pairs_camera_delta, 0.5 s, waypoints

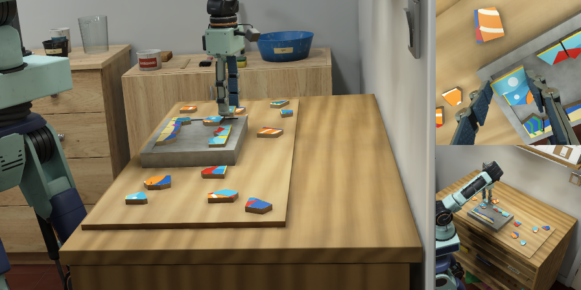R 26 -102 1714, 7 95 30, -37 30 -88, 56. Base. Camera 491, -7 -95 -29

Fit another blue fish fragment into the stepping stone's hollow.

position x=+2 y=+19 z=+4 rotation rx=+0.0 ry=+0.1 rz=+0.0 grip=-10 | base forward=+0 left=+0 turn_left=+0.0
